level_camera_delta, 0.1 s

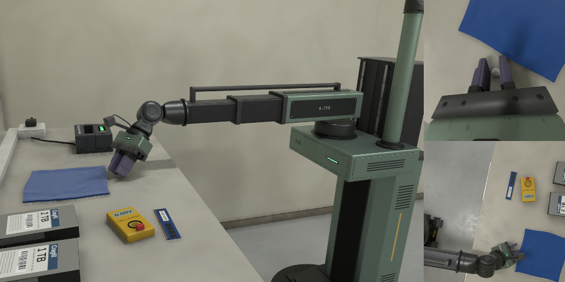R -240 396 985, -39 74 -55, -82 0 57, 19. Camera 422, 1 29 96, 100 -4 0

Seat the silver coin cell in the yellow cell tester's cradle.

R504481497487496508497
